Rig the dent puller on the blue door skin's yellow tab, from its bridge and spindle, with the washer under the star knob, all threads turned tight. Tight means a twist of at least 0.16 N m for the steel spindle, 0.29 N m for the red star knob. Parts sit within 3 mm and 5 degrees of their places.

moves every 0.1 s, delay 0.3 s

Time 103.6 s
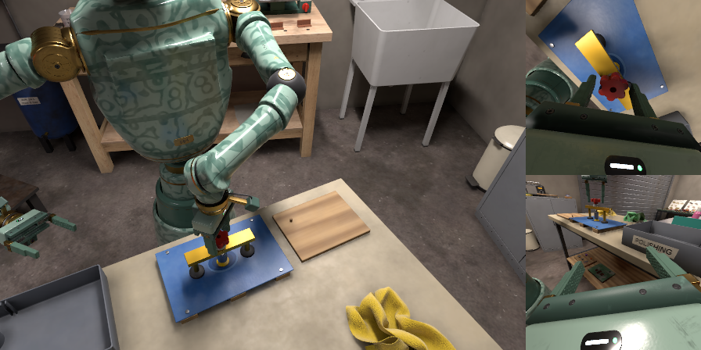C543 R362688385594507466469471409110e305612418 L471670372499600500486500401060e511605431

L500500500500459500500
L500499500500481500500
L500500501500496500500
L500499501500500500460
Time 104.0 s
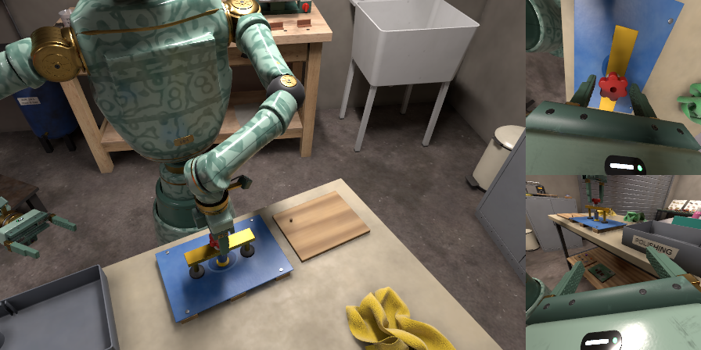C543 R362688385594507466469471409110e305612418 L471670372500600500560500420060e511610432

L500500500500500500460
L500499500500500500460
L500499500500501500490
L500499500500501500490
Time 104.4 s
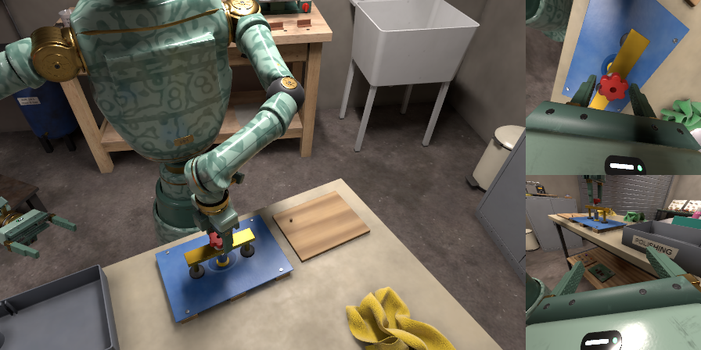C543 R362688385594507466469471409110e305612418 L471670372500600500567501426044e511610432

L500499500500514500490
L500500500500535500500
L500500500500550500500
L500500500500555501500
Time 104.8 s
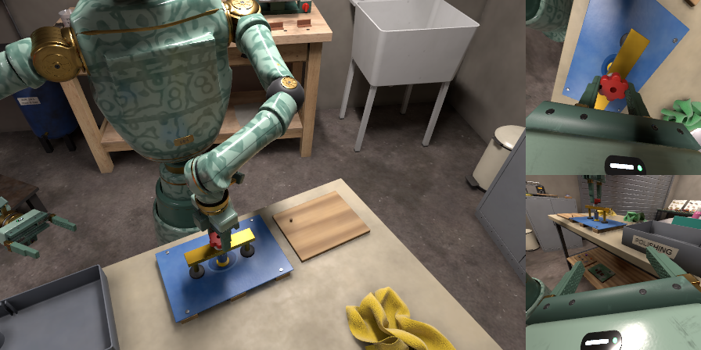C543 R362688385594507466469471409110e305612418 L471670372500600500565500424044e511609432

L500500500500555501500
L500500500500554501500
L500500500500555501500
L500500500500555501500
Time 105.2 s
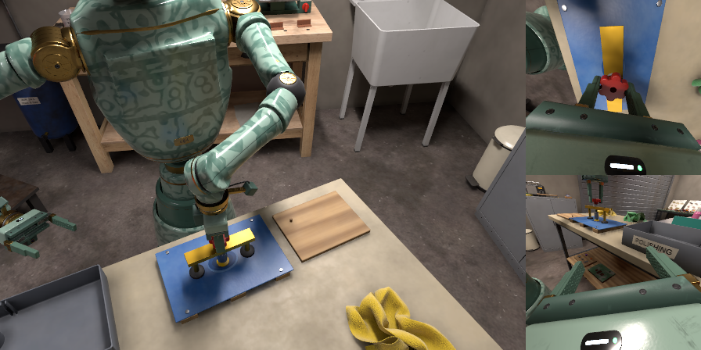C543 R362688385594507466469471409110e305612418 L471670372500600500489500401044e511605431

L500500501500555501500
L500500501500555501500
L500500501500555500500
L500500501500555500500
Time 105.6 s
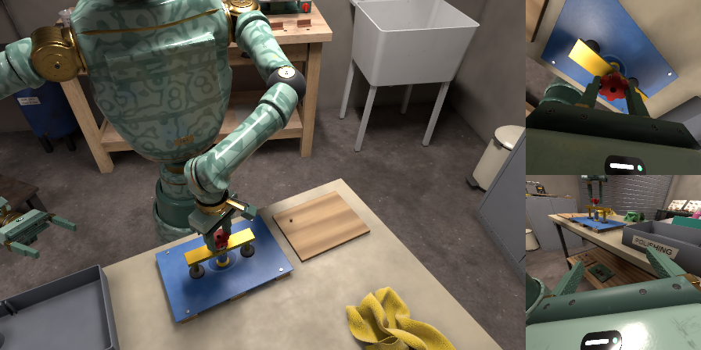C543 R362688385594507466469471409110e305612418 L471670372500600500427500431044e511602431

L500500501501555501500
L501500501501554501500
L501500501500555501500
L501500501500555501500
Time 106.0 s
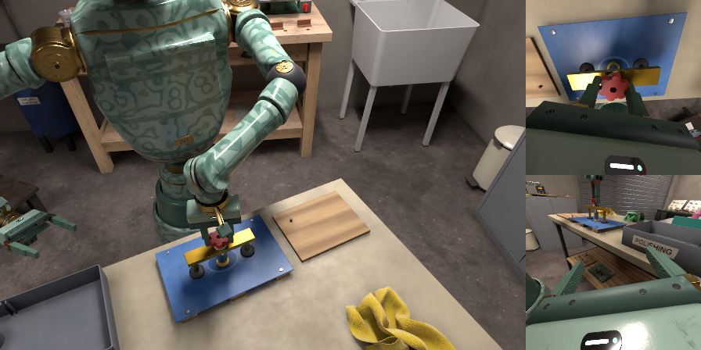C543 R362688385594507466469471409110e305612418 L471670372500600500401500515044e511598430

L501500500501555501500e499498500
L501500500501555501500
L501500500500556501500
L501500500501555501500
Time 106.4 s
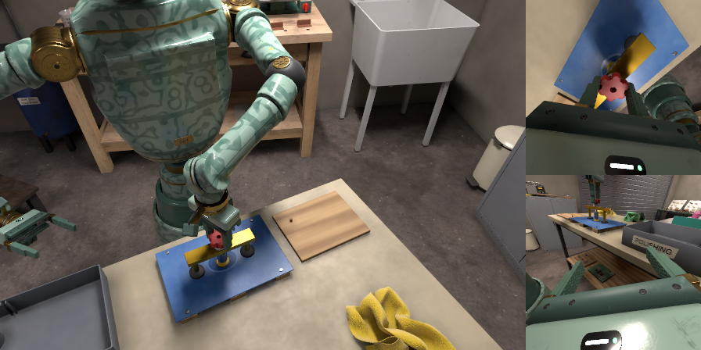C543 R362688385594507466469471409110e305612418 L471670372500600500434500575044e510596429

L501500500501555501500
L501500500501555501500
L501500500501555500500
L501500500501555500500
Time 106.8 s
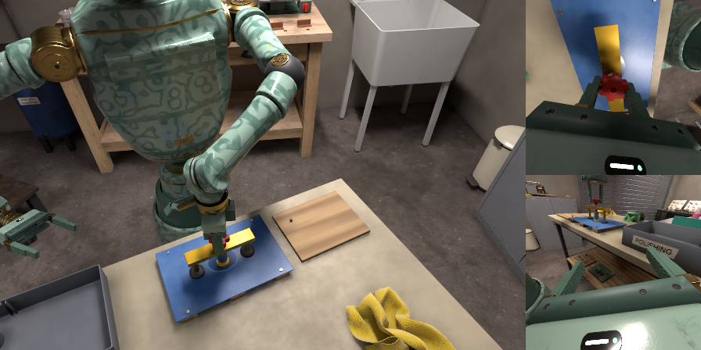C543 R362688385594507466469471409110e305612418 L471670372500600500509500600044e510594429

L501500500501555500500
L501500500501555500500
L501500500501541500500
L501499500501519500500
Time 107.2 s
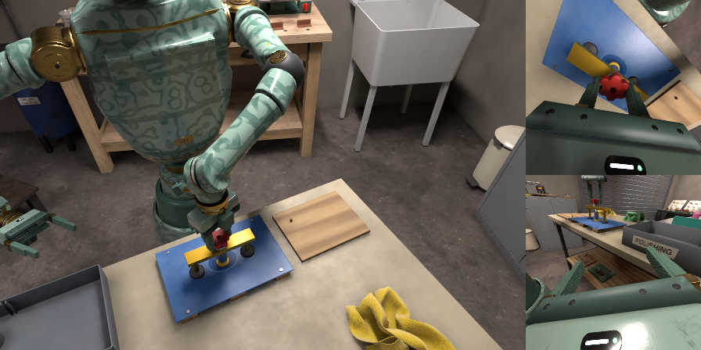C543 R362688385594507466469471409110e305612418 L471670372500600499578501563044e509592429

hold
hold
L501499500501500500516
hold
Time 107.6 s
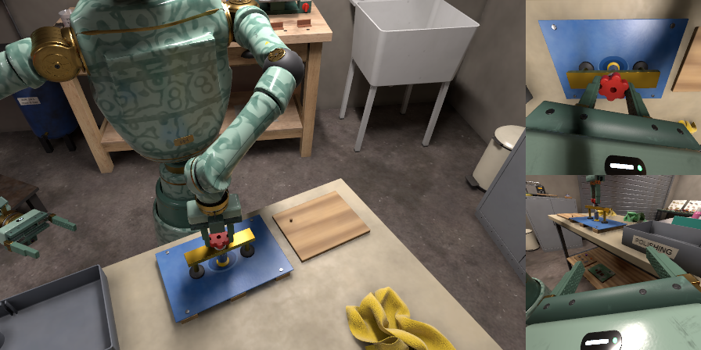C543 R362688385594507466469471409110e305612418 L471670372499600500598501520044e509591429

hold
L500500500
L500500500500494500500
L500500501500475499500
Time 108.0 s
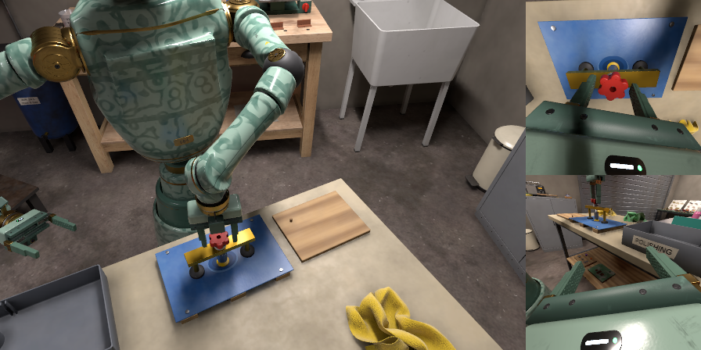C543 R362688385594507466469471409110e305612418 L471670372499600500598501520060e509591429

L500499501500456499500
L500499501500447500500
L500500500500445500500
L500500500500445500500e502506501
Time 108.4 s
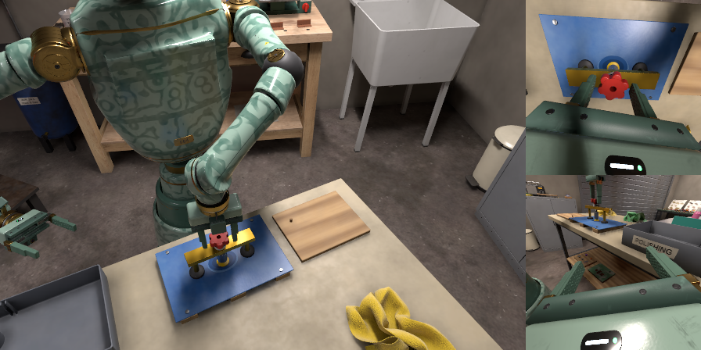C543 R362688385594507466469471409110e305612418 L471670372500600501586500551060e509592429

L500500500500445499500
L500499501500445499500
L500499500499445499500
L500500500499445500500
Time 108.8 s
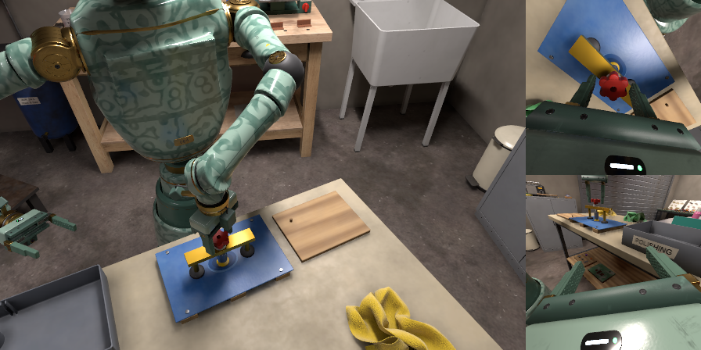C543 R362688385594507466469471409110e305612418 L471670372499600501532500595060e509594429

L500500501500445500500e503509502
L500500501500445500500
L500499500500445499500
L500500500500445499500
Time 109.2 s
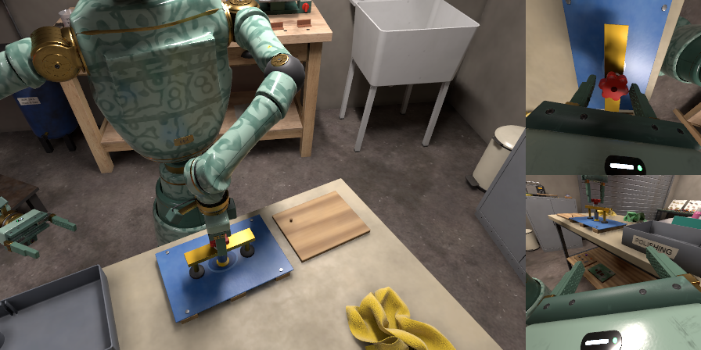C543 R362688385594507466469471409110e305612418 L471670372500600500454500589060e510596430

L500500501500445500500
L500500501500445500500
L500500501500446499500
L500499500500445499500
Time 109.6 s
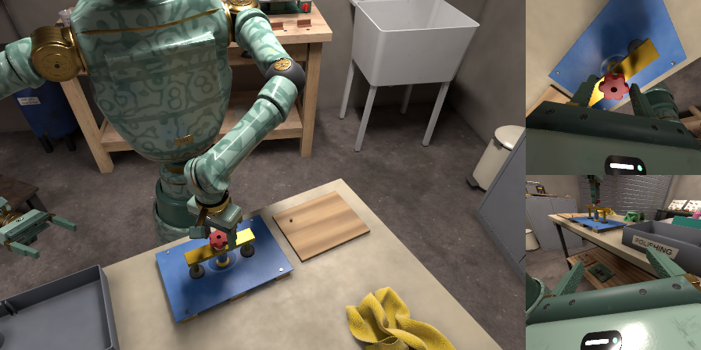C543 R362688385594507466469471409110e305612418 L471671372500600501404500528060e511599430

L500499500500445500500
L500500500500445500500
L500500501500445499500
L500499501500445499500e500511502
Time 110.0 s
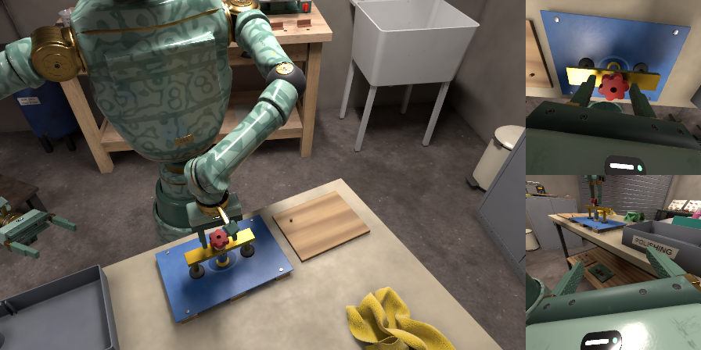C543 R362688385594507466469471409110e305612418 L471670372500600500413500450060e511601431

L499499500500446500500
L500501500500446500500
L500500500500446499500
L500500501500445499500
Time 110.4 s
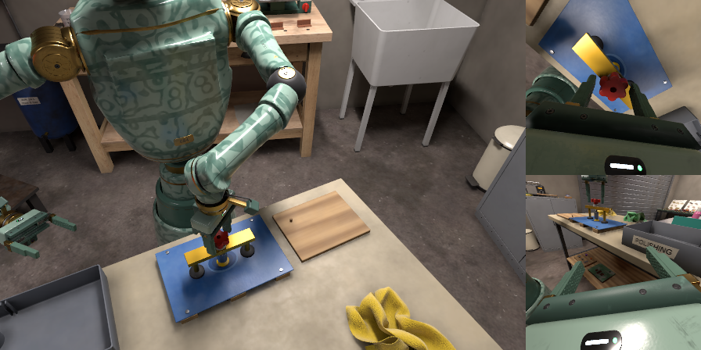C543 R362688385594507466469471409110e305612418 L471670372499600500476500403060e511606431

L499500501500450500500
L500500501500469500500
hold
hold
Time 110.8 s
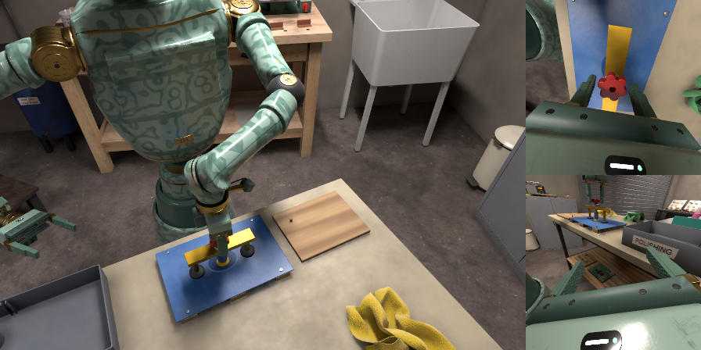C543 R362688385594507466469471409110e305612418 L471671372500600500559500420060e511609432

L500499500500501500460
L500499500500500500460
L500499500500500500460
L500500500500500500490
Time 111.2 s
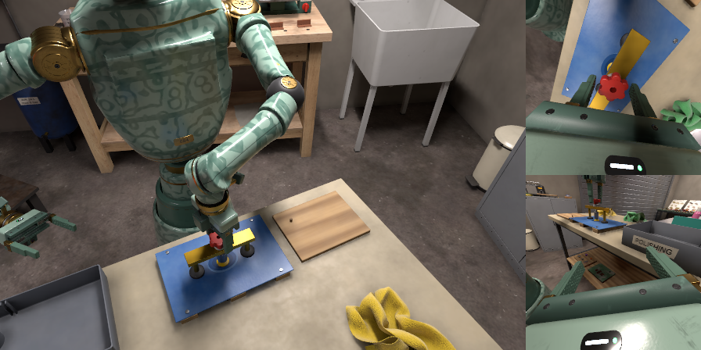C543 R362688385594507466469471409110e305612418 L471671372500600500567500426060e511610432

L500500500500505500490
L500500500500525500490
L500500500500545501500
L500500500500553501500
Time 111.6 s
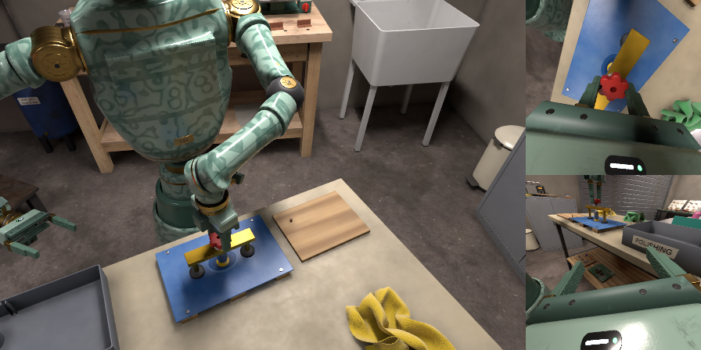C543 R362688385594507466469471409110e305612418 L471670372500600500566500425044e510609432

L500500500500555501500
L500500500500555501500
L500500500500555501500
L500500500500554501500
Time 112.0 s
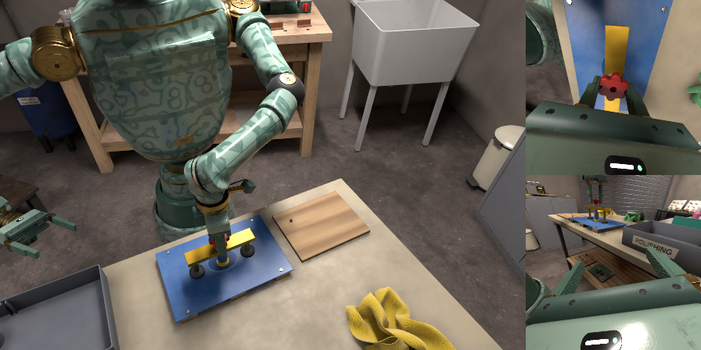C543 R362688385594507466469471409110e305612418 L471670372500600500510500400044e511606431

L500500500500555501500
L500500500500555500500
L500500500500555500500
L500500500500555501500
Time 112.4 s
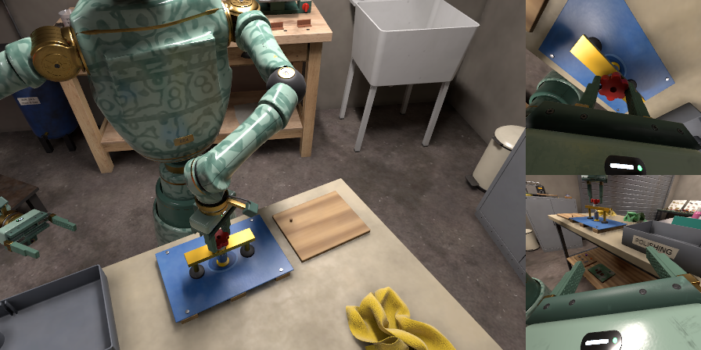C543 R362688385594507466469471409110e305612418 L471671372500600500435500424044e511602431

L501500500500555501500
L501500500500555500500
L501500500500555501500
L501500500501554501500e499498499
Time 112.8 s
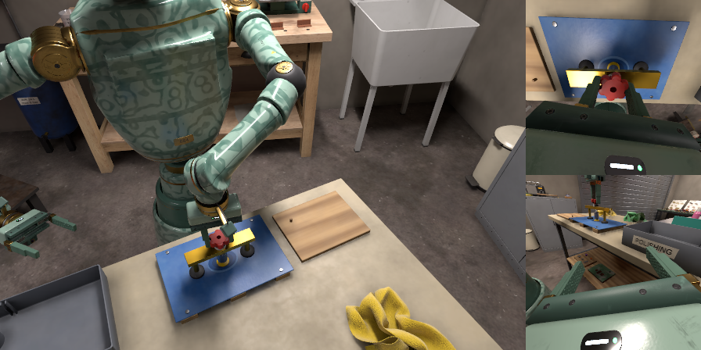C543 R362688385594507466469471409110e305612418 L471671372500600500400500495044e511599430

L501500500501555501500
L501500500500555501500
L501500500500555501500
L501500500501555501500
